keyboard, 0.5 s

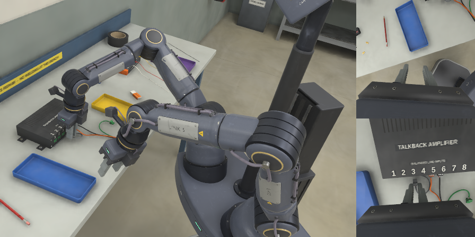R -254 820 940, -10 99 4, 37 0 93, 11. L -80 691 666, -35 93 8, 69 20 70, 39. Camera 854, 9 59 80, 99 -16 0

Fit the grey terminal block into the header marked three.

R> a5 f1 w1 x11
